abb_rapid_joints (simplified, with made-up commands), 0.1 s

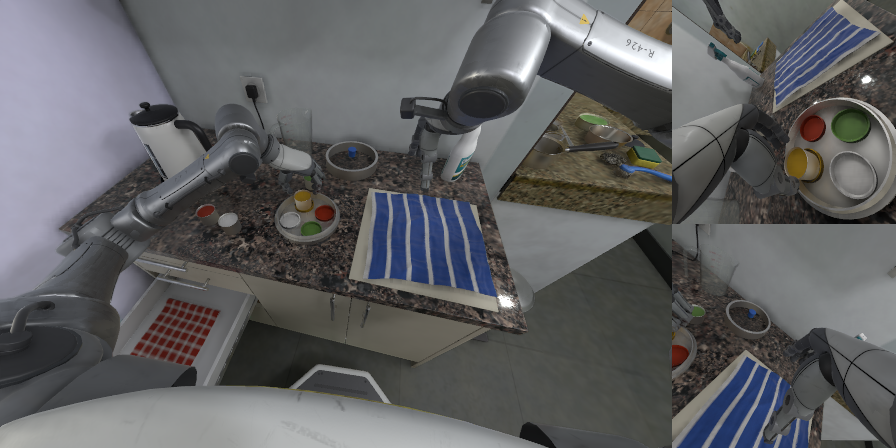R joints 82 56 -51 117 -113 97 -107, 551 -112 1087, 0 0 -100, 100 0 0, 104, tips 9 -10 133, 25 112 135, 7 113 135, -11 113 131. L joints 40 50 -30 126 66 -78 -11, 591 169 951, 22 7 -97, -32 95 0, 54, tips 13 -16 134, 25 -86 135, 6 -86 135, -12 -86 131. Torso joints 686. Base. Camera 131 11 1380, 63 8 -77, 13 -99 0
T_ROB_R: MoveAbsJ [81.6,56.2,-51.1,117.1,-113.2,97.0,-107.3], v10, fine, tool0;
T_ROB_R: g_MoveTo 103.7;
T_ROB_R: Set_thumb [8.8,-9.9,133.1];
T_ROB_R: Set_index [24.9,112.2,134.9];
T_ROB_R: Set_middle [6.5,112.7,135.4];
T_ROB_R: Set_ring [-11.4,113.1,131.4];
T_ROB_L: MoveAbsJ [39.7,50.0,-29.7,126.0,66.3,-77.8,-10.8], v10, fine, tool0;
T_ROB_L: g_MoveTo 53.9;
T_ROB_L: Set_thumb [12.9,-15.9,134.1];
T_ROB_L: Set_index [25.2,-85.9,135.4];
T_ROB_L: Set_middle [6.3,-85.9,135.4];
T_ROB_L: Set_ring [-11.6,-85.7,131.5];
Set_torso [686.3];
Set_base [0.0,0.0,0.0];

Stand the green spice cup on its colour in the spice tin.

T_ROB_R: MoveAbsJ [81.6,56.2,-51.1,117.1,-113.2,96.9,-107.3], v10, fine, tool0;
T_ROB_L: MoveAbsJ [44.5,48.6,-29.0,120.7,69.2,-79.8,-7.1], v300, fine, tool0;
T_ROB_L: Set_thumb [13.1,-15.2,134.1];
T_ROB_L: Set_index [25.2,-86.1,135.4];
T_ROB_L: Set_middle [6.3,-85.7,135.3];
T_ROB_L: Set_ring [-11.6,-86.8,131.5];
